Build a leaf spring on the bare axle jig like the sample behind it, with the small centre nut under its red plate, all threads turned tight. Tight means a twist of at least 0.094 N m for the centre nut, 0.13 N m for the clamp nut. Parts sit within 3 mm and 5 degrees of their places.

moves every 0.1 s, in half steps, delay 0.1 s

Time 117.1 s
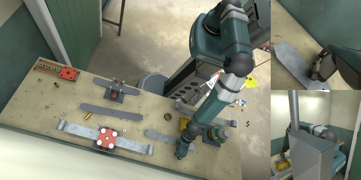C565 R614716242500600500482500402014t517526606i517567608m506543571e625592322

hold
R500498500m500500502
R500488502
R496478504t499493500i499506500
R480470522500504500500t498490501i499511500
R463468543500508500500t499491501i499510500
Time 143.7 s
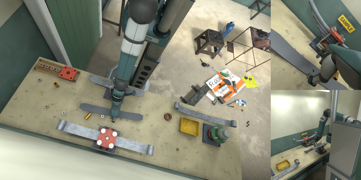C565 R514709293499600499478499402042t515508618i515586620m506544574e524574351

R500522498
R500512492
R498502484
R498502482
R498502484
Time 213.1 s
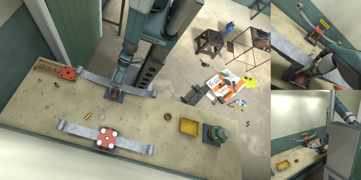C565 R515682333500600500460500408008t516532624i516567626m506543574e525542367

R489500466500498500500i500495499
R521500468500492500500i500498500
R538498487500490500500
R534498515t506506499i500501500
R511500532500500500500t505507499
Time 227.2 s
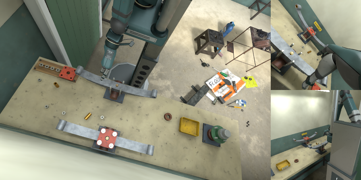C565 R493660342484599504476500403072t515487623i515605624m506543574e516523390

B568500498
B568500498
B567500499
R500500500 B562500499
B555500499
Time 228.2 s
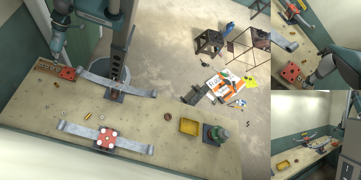C565 R437660356484599504475500403072t515487623i515605624m506543574e460523404

hold
hold
hold
hold
hold
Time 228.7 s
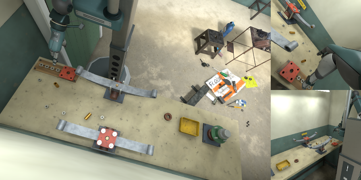C565 R437660356484599504475500403072t515487623i515605624m506543574e460523405

R500514500
R500534500
R498564500
R500586500
R500602500
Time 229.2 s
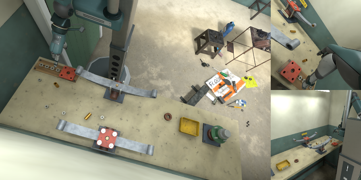C565 R437667356484599504475500403072t515487623i515605624m506543574e457528398

R498606500
R498604500
R500598500
R500574500
R500548500
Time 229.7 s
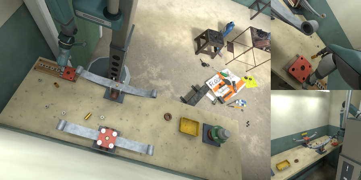C565 R437694356484599504475500403072t515487623i515605624m506543574e447553380

R500522500
hold
hold
hold
Rm500500501
Ri502500500m499501511
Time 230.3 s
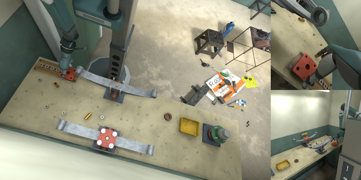C565 R437700356484599504475500403072t515487623i515605624m506543574e446560377

Ri504501500m498510531
Ri505501500m498538546
Rm499559536
Rm500543517
Rm500524501
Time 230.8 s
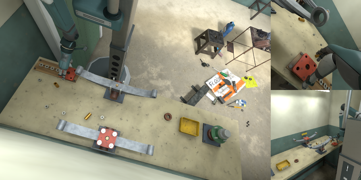C565 R437700356484599504475500403096t515487623i521606624m504589626e446560377

Rm500511499
hold
R500506502t500502501i500498501m500502501
R500516502
R500524502m500499500
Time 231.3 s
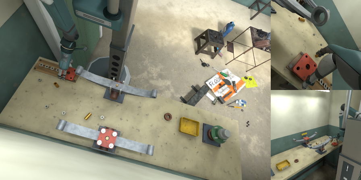C565 R437701356484599504475500403096t515488623i521605624m504605625e446560377

R502528502
R502528502
R500528502
R500526502t500507501i500495501m500495500
R500522500
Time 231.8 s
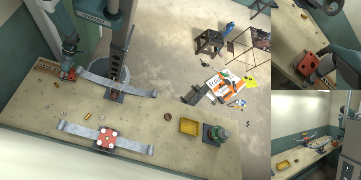C565 R437708356484599504475500403096t515490624i521604625m504604625e444567374

R500514500i500495500m500495500
R500506500i500496499m500495500
Rt500497500m500495500
Ri501495500m500495500
Ri501500500m500495500
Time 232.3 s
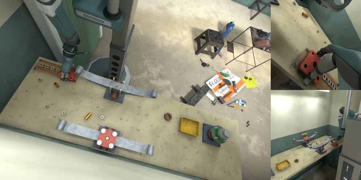C565 R437710356484599504475500403087t515494624i521596625m504596625e444570373

Rt500506501i500494501m500498500
Rt500522503i499484501m500494500
Rt501537502i499475500m500489500
Rt502539500i499473499m500487499
R500496500t502539499i499472498m500485499
R500492500t502538498
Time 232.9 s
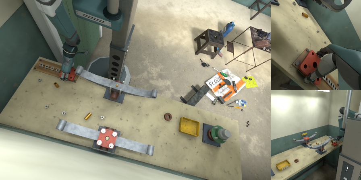C565 R437710356484599504475500403079t515499626i521592626m504593625e444570373

R500478500
R500460500i500471498
R496438498
R492414494
R490400490
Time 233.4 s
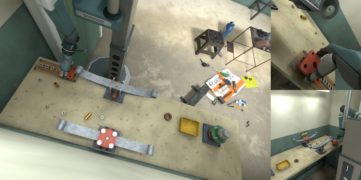C565 R437704356484599504475500403078t516499626i521592626m504593626e445563375

R488396490500502500500
R486398488
R486396488500502500500
R486400488500502500500
R486402488
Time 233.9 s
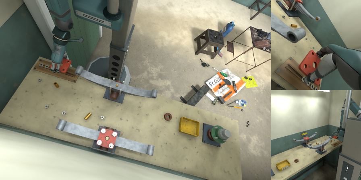C565 R434678353484599504474500403078t516499626i521592626m504593626e451538390

R488420492500502500500
R492442494
R494466496
hold
hold
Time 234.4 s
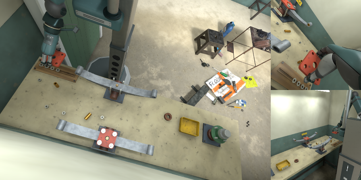C565 R431660351484599504473500404078t516499626i521592626m504593626e458525403

hold
Rt500538499
hold
B494500500
B484500500
B472500500
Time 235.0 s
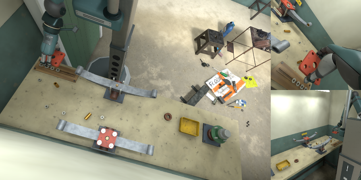C565 R431660351484599504473500404078t515499626i521592626m504592626e458525403

B461500500
B451500500
B443500499
B437500499
B433500500
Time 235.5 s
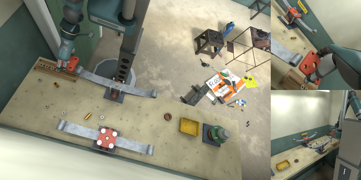C565 R452660346484599504473500404078t515499626i521592626m504592626e478525398

B431500500
B430500500
B432500499
B436500500
B443500500
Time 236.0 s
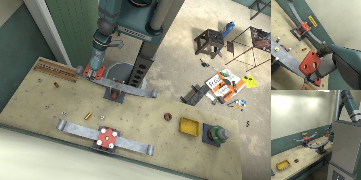C565 R486660337484599504472500404078t515499626i522592626m504592626e513525389

B451500500
B460500499
B471500500
B482500500
hold
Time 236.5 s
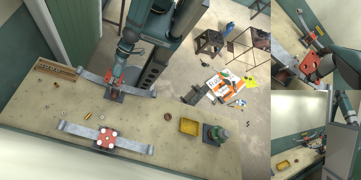C565 R509660331484599504472500404078t515499626i522592626m504592626e536525383

hold
hold
Rt502538499
hold
hold
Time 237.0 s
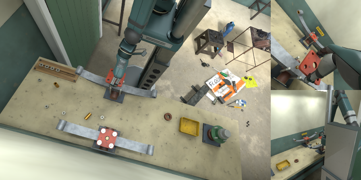C565 R511660331484599504472500404078t515499626i522592626m504592626e537525383

hold
hold
hold
hold
hold
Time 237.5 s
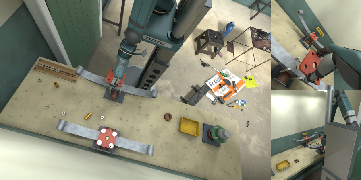C565 R511660331484599504472500404078t515499626i522592626m504592626e537525383

hold
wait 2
R504510502
R508526502500498500500
R512544500498498500500
R514554498498496502500
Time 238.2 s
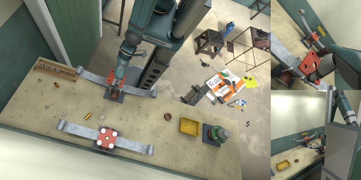C565 R512664331484599504473500404078t515499626i522592626m504592626e536526380

R514554500
R510546502
R506534502
R504526502500500500500
R502520500
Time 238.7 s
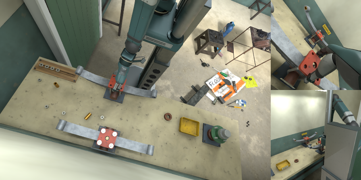C565 R514677331483599503475499403078t515499626i522592626m504592626e532537370

R502516500
R500518502
R500522502
R500520502
R502514500
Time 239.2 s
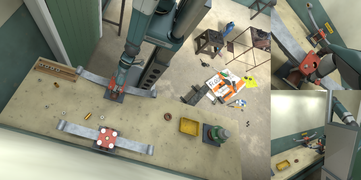C565 R514683331483599503475499403078t515499626i522592626m504592626e530542366

R502506500
R500500502
hold
hold
hold
R502500500t501519501i499486500m500493499
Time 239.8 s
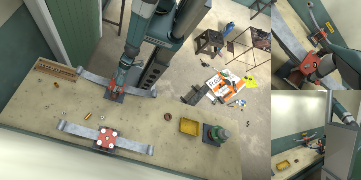C565 R514685331483599503475499403079t515499626i521592626m504592626e530544364

Rt501500500i500499500m500499500
Rt500498500i500502500m500502500
Rt500497500i500504500m500504500
R500500502t500495499i500507500m500510500
Rt500494498i500506500m500509500
Ri500506500
Rt500499500
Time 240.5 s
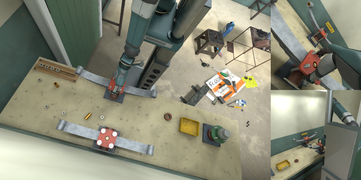C565 R514685331483599503475499403094t515492624i521600625m504602626e530544364

hold
hold
hold
hold
R500490500
R500474500
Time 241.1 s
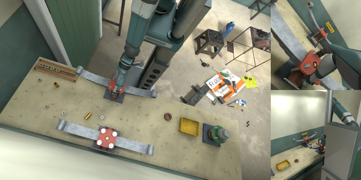C565 R514685331483599503475499403096t515491624i521601626m504604626e530545364

R500462502
R500458500
R500468500
R500484500
hold
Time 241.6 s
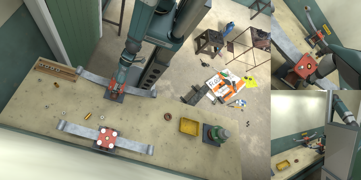C565 R514676331483599503475499403096t515491624i521601626m504604626e532537369

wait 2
Rt500499500i499502499m500493500
Ri497503499m500470494
Rt500498499i495504498m501448473
Rt500498499i495505498m502453456
Ri497503498m500474462
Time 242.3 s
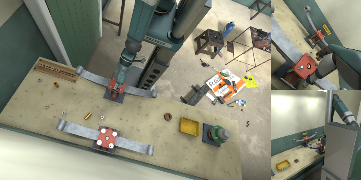C565 R514676331483599503475499403081t515490624i518602625m506570617e532537370

Rm501492477
Rm501498491
Rm500499495
Ri500501500m500500498
Rt500502501i500499501
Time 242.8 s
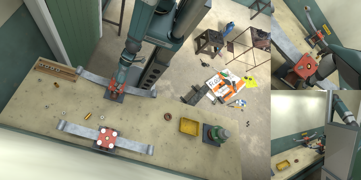C565 R514676331483599503475499403071t515488623i515605623m506544575e532537370

R492496502498502500500t500516501i499483499
R478490508498508500500t501517499i500482498
R452480517500516498500t500513497i500486493
R426472525500526496500t500508492i501487484
R407464530498530496500t500511485i501489487
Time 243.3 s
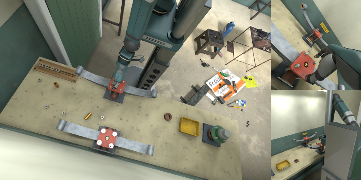C565 R510674332484599503470498405045t515505623i515587621m506544575e530535372

R399462534498532496500t501510486i501490492
R397462536498534496500t501511491i501492498
R395464538498532496500t501510496
R393474538498532496500t500502499i501495499m500500499
R391484538498532496500t500506498i502490496m500500497
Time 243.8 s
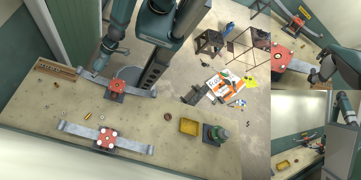C565 R485665340490599505444499417021t517521607i517570608m506544575e523530385

R389494540498530496500t500501500i500499500m501500500
R389498540496530498500t500502500i499503501m500500501
R393512540496528498500
R399528538498526498500
R409552536498522498500
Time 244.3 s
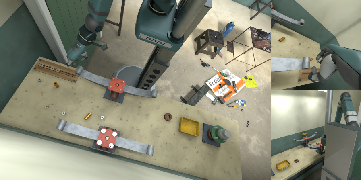C565 R458664349495600504424499435016t516525606i517568607m506544574e513533392

R421572529498518498500t501500500
R426584527498516500500
R430588525496516500500
R432588525496516500500
R432588525498514498500
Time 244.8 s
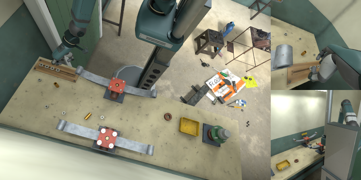C565 R437681356498600503414500450017t517525606i517569607m506544574e496550392

R434586525498514500500
R434586523498512500500
R446572519498510500500
R462550515498508500500
R480526508
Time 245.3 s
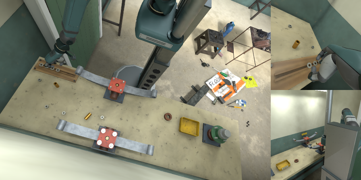C565 R421703362501600501408501460017t517525606i517569607m506544574e485573394

hold
hold
hold
hold
R502512494
R504524490
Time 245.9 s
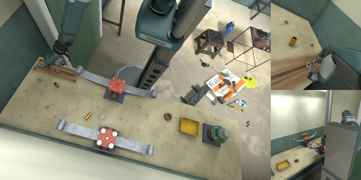C565 R418706363500600500408500462017t517525606i517569607m506544574e484577394

R504530490500498500500
R504528494t500505500i500495500
R502524496
R502520498i500495500
Ri500495500
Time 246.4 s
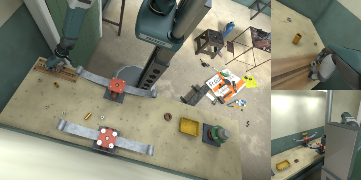C565 R419713361500600500408500461012t517528606i517566608m506544574e483583393

R502506500t500501501i500495500
Rt501501501i501495500
Rt500502501i500500499
Rt500502501
Rt501503501
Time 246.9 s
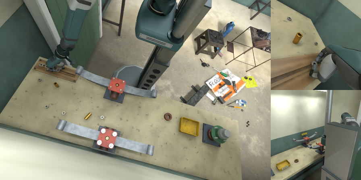C565 R419713361500600500408500461006t517532605i518561608m506544574e483584393

Rt501503501
R500502500
R500496500t500502501
R500484500
R504468500t500497501
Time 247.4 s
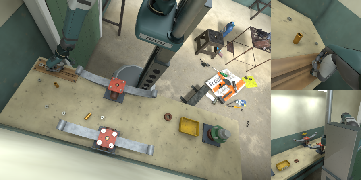C565 R419713361500600500408500461002t518536605i518563607m506544574e483583393

R522442494500496500500t500499499i500498499m500500499
R542420483500494500500t500502500i500496500m500500501
R560408477500492500500i500496501
R570406475500490500500i500496501m500500501
R573404471500488500500i501495500
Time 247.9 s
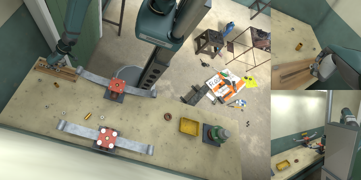C565 R426698358500600500410500457000t518537606i518560608m506543574e488567391

R575402471500488498500t500501500i501495500
R575402469500488498500t500502500i501495500
R575404469500486498500i500495500
R581414467502486498500t500503500
R591426464500484498500t500504500
